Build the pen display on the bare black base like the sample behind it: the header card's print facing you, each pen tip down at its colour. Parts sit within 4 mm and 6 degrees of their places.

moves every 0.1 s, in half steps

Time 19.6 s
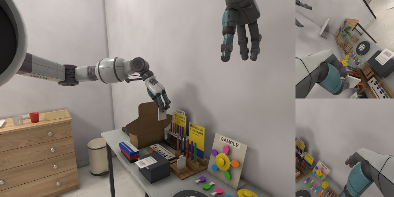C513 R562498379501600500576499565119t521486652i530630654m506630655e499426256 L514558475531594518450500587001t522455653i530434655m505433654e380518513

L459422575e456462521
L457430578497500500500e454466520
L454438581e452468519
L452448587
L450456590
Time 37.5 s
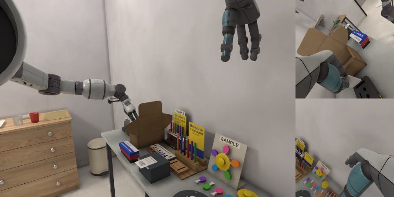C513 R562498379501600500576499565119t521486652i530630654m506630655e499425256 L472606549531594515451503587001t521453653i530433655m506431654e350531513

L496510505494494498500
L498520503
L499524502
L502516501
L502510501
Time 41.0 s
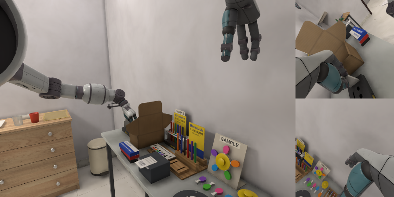C513 R562498379501600500576499565119t521486652i530630654m506630655e499425256 L471614549532594513445507583001t521453653i530433655m506431655e352536510

hold
hold
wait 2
Lt501493498i499506498m500503499
Lt500501500i500501500m500501500
Li500499500m500499500
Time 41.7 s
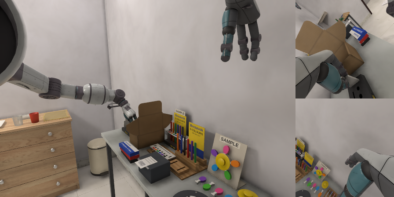C513 R562498379501600500576499565119t521486652i530630654m506630655e499425256 L471614549532594513445507583002t521454653i530433655m506430655e352536510

hold
Lt501500500i500499500m500498500
Lt500501500i500499500
Lt500505500i500495500m500495500
Lt500509500i500488499m500493500
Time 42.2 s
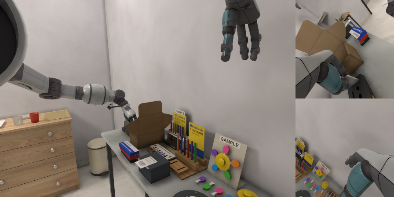C513 R562498379501600500576499565119t521486652i530630654m506630655e499426256 L471615549532594513445507583008t521457653i530430655m506427655e352536510

Lt501507500i500490500
Lt501503500i500495500
hold
hold
hold
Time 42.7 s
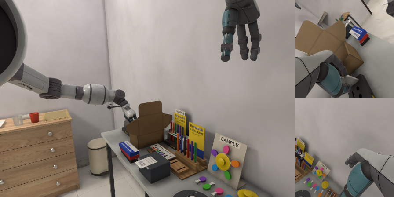C513 R562498379501600500576499565119t521486652i530630654m506630655e499425256 L471615549532594513445507583021t522463653i530421655m506421655e352536510

hold
hold
hold
L500480500t500502500i499498500m500497500e494486508
L500458500t500505500i499495500m500494500e487476513
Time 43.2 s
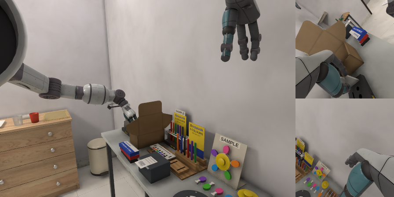C513 R562498379501600500576499565119t521486652i530630654m506630655e499426256 L471614549532594512445507583022t522464653i530421655m506421655e351535511

L500440503t500509500i500491500m500491500e483472512
L498434499t500510500i500490500m500490500e484472511
L504416495t500511500i500489500m500489500e482466514
L507402491t500511500i500489500m500489500e482460516
L514400478497498500500t500511500i500489500m500489500e483462515
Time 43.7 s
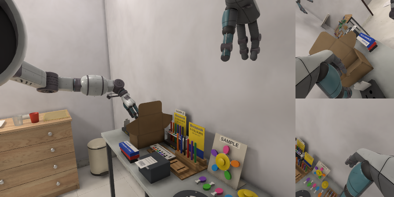C513 R562498379501600500576499565119t521486652i530630654m506630655e499426256 L472593548532594513445507583053t521478653i530405655m506405655e347526515

L519394472497492500500t500508500e485460513
L525396461496484502500e486462512
L529400457493478502500e486462512
L533410447492472504500e490466510
L537414443492466504500e493466509
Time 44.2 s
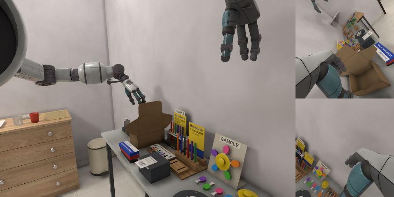C513 R562498379501600500576499565119t521486652i530630654m506630655e499426256 L479566538527595514432509573068t521486653i530398655m506398655e343516518

L541420441490464503500e498466509
L541434438490464503500
L540446440490464503500
L538454441490462503500
L538470441490462503500
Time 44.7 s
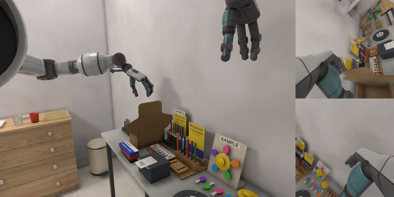C513 R562498379501600500576499565119t521486652i530630654m506630655e499426256 L489549522519597514411510545068t521486653i530398655m506398655e345508520

L538478441492462501500
L536488444490462503500
L536496444490462503500e537494498
L537508445492464504500
L536516447492464504500
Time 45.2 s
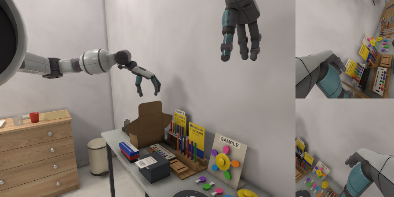C513 R562497379501600500576499565119t521486652i530630654m506630655e499425256 L499546507511599512401510510068t521486653i530398655m506398655e355507520

L533536447492462504500
L534546450492462504500
L534562450492462504500
L531578451492464504500
L530592455493466502500e548552477
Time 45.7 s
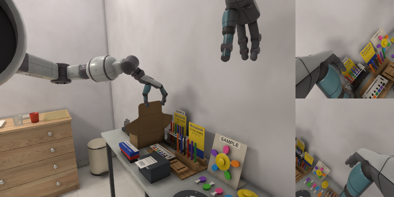C513 R562498379501600500576499565119t521486652i530630654m506630655e499425256 L507561493504600505403505475068t521486653i530398655m506398655e369517516

L525600461493468502500e545554474
L520606468495472504500e538560471
L518610474496476502500e532562469
L514610478497482500500e525558468
L511612483499488502500e517556468
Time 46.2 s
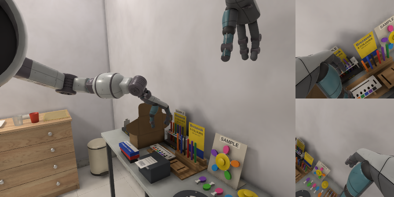C513 R562498379501600500576499565119t521486652i530630654m506630655e499426256 L513589484501600500412501452068t521486653i530398655m506398655e379532508

L507608488499492502500e511550470
L505600491e504544475
L502576497e501534483
L500552500e499522489
L499524502
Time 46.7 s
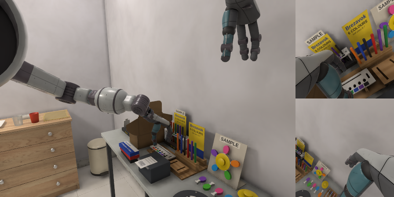C513 R562498379501600500576499565119t521486652i530630654m506630655e499426256 L515611483500600499414500449068t521486653i530398655m506398655e381542502

hold
hold
hold
L502516501
L500532503
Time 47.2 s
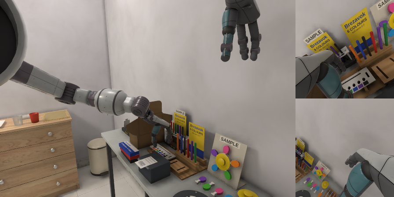C513 R562498379501600500576499565119t521486652i530630654m506630655e499425256 L515613483501600500414500449068t521486653i530398655m506398655e381543502

L499544502
L500544500501502498500
L500542500
L500532500
L500516500
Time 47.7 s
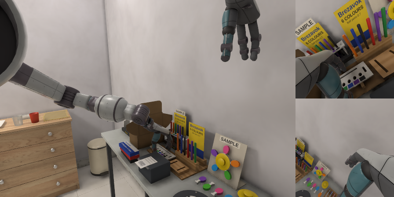C513 R562498379501600500576499565119t521486652i530630654m506630655e499426256 L515624483501600500414501450068t521486653i530398655m506398655e381548499

hold
hold
hold
Lt500494500i500503500m500504500
Lt500493500i500504500m500506500
Lt500494500i500504500
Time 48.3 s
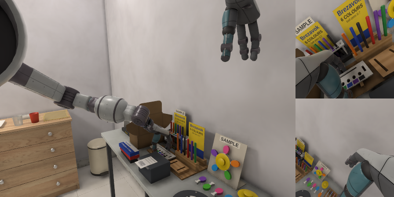C513 R562498379501600500576499565119t521486652i530630654m506630655e499426256 L515625483501600500414501450059t521481654i530401655m506402655e380548499

Lt500496500i500505500m500506500
Lt500496500i500506500m500506500
Lt500501499i500506499m500501499
Lt500497499i500502499m500502499
Lt501488499i500505499m500503499
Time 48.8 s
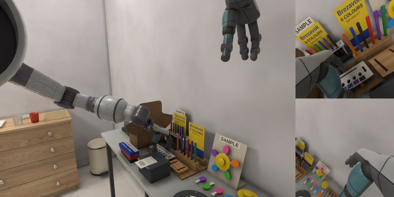C513 R562498379501600500576499565119t521486652i530630654m506630655e499426256 L515625483501600500414501450055t521481653i530406654m506405655e380548499

Lt501481498i500508499m500506499
Lt501481497i500510498
L500488500t501482497i500512498m500508498e501490506
L500468500e499482512
L500440500e496474518
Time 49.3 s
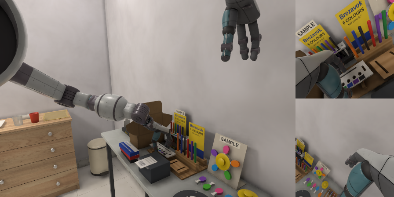C513 R562498379501600500576499565119t521486652i530630654m506630655e499425256 L515620483501600500414501450052t522478653i530405654m506405655e380547500

L498416493e496468522
L496398489e496460525
L491390485e496456525
L488388483e497456523
L486390482e499456524
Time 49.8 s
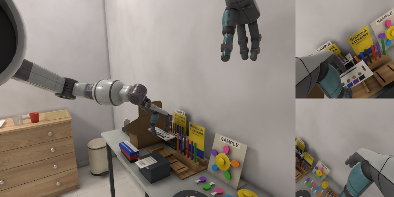C513 R562498379501600500576499565119t521486652i530630654m506630655e499425256 L512593479502600500414502450052t522479653i530406654m506405655e379537506

L482390484e497454523
L480388487e497454523
L476386492e493450522
L468392498e488450521
L466394514e479448524
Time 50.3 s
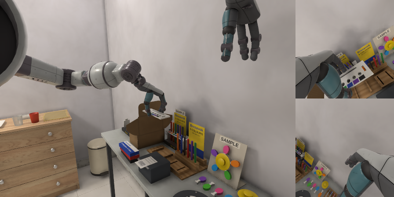C513 R562498379501600500576499565119t521486652i530630654m506630655e499426256 L505563477502600501413502450052t522478653i530406654m506405655e377524512

L461402533e468450525
L457416555e452454526
L454432576e439456523
L452452592e431464520
L453472600e428474515
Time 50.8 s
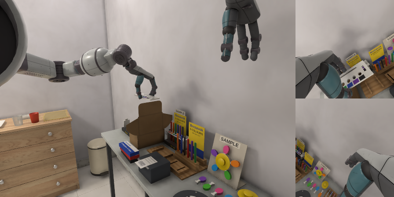C513 R562498379501600500576499565119t521486652i530630654m506630655e499426256 L493545495501600500413501450052t522478653i530406654m506405655e363513518

L456488602e429482510
L457500604e431486507
L457514604e436492504
L459524602e440496502
L460530600e446498498
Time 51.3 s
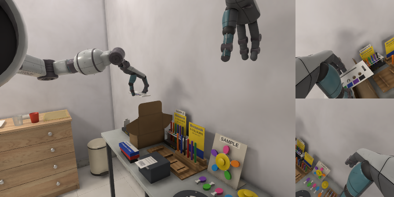C513 R562498379501600500576499565119t521486652i530630654m506630655e499426256 L482548523501600500413501450052t522478653i530406654m506405655e345509520

L459542598e451502497
L460548593e455504496
L458558589
L462562585
L464572579
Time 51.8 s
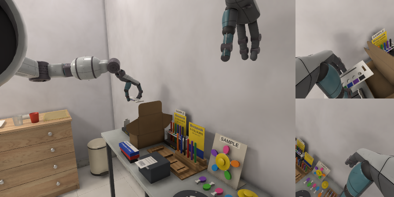C513 R562498379501600500576499565119t521486652i530630654m506630655e499426256 L471563547501600500413500450052t522478653i530406654m506405655e334511518

L465580571
L466584567
L469590559e492518494
L476596550
L480598538
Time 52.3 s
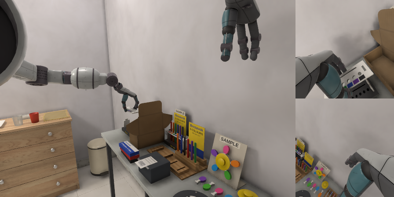C513 R562498379501600500576499565119t521486652i530630654m506630655e499425256 L463587563501600500413500450052t522478653i530406654m506405655e331517516

L485600526
L491586515t500482497m501508498
L498562506
L499534502
L501514498
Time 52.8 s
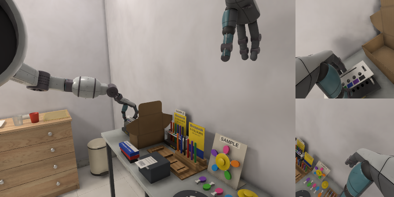C513 R562498379501600500576499565119t521486652i530630654m506630655e499425256 L462604566501600500413501450052t521479653i530406654m506405655e334524514

hold
hold
hold
L500504500502502501500
L500506500500502503500
L502508501
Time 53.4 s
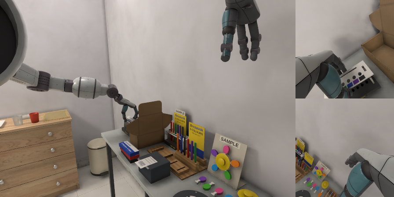C513 R562498379501600500576499565119t521486652i530630654m506630655e499425256 L462605566500600501413500451052t521479653i530406654m506405655e334525514

L502508501
L500510500
L498510499
L500508500
L500508500
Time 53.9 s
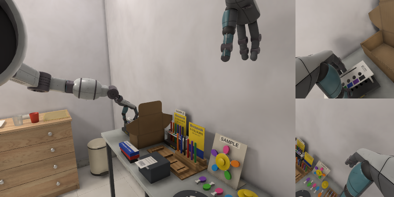C513 R562498379501600500576499565119t521486652i530630654m506630655e499425256 L462608566500600500413500451052t521479653i530406654m506405655e335526514

hold
hold
hold
L500504500
L500508500e503496502
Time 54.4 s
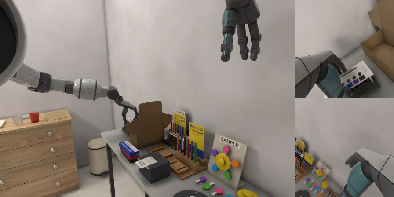C513 R562498379501600500576499565119t521486652i530630654m506630655e499425256 L462609566500600500413500451052t521479653i530406654m506405655e335526514

L500510500
L499506502
L500504500
hold
hold
hold
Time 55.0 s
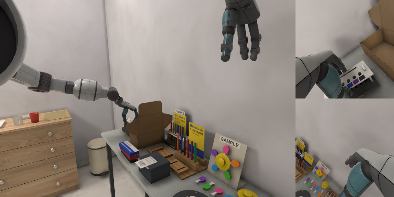C513 R562498379501600500576499565119t521486652i530630654m506630655e499426256 L462610566500600501413500451052t521479653i530406654m506405654e336526514

L500500500t501491499i500506500m500504499
Lt499500500i500501500m500501500
L500498500t500501500i500499500m500499500
L500494500
L500480500t501500500i500499500m500499500
L500466500t500501500i500499500m500499500
L500460500t500505500i500495500m500495500
